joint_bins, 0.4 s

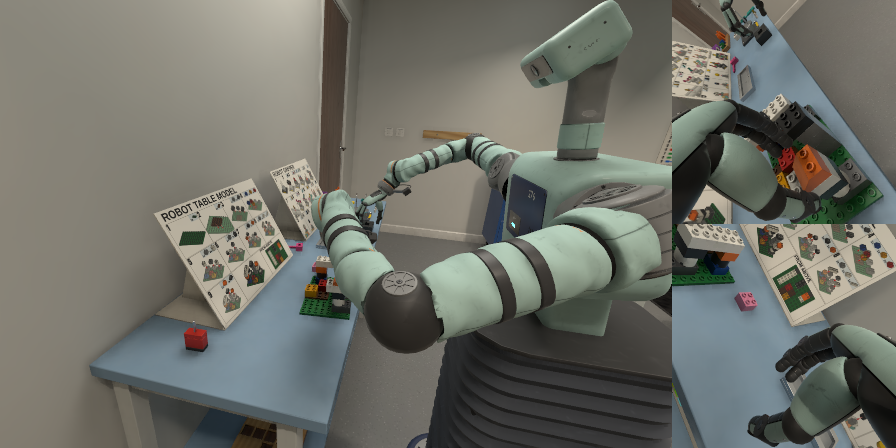R joints 27 100 -35 118 97 -40 19, 438 -371 132, 0 0 -100, 91 42 0, 45, tips 12 10 104, 18 68 105, 3 68 105. L joints 69 40 -56 98 106 -74 3, 467 3 128, -3 -1 -100, -14 99 0, 46, tips 13 -9 104, 18 -68 105, 3 -69 105. Torso joints 256. Base. Camera 354 668 483, 18 -92 -33, -98 -21 5

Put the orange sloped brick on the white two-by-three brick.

128 128 128 127 128 128 127 144 128 128 128 128 128 128 128 128 128 106 183 140 172 113 143 163 147 128 128 128 128 128 128 128 128 128 128 128 128 128
